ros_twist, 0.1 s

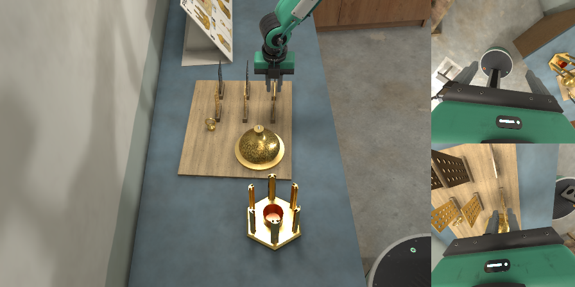R 165 -747 142, 0 1 -100, -68 74 0, 20. L 500 -27 401, 0 0 -100, 0 -100 0, 110. Base. Camera 788 -156 1026, -33 -50 -80, -75 65 -10

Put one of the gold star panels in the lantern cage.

right_twist: {linear: {x: -0.003, y: -0.005, z: -0.047}, angular: {x: 0.00, y: 0.00, z: 0.00}}
right_gripper: {position: 0.020}
left_twist: {linear: {x: 0.000, y: 0.000, z: 0.000}, angular: {x: 0.00, y: 0.00, z: 0.00}}
left_gripper: {position: 0.110}
cmd_vel: {linear: {x: 0.000, y: 0.000}, angular: {z: 0.00}}
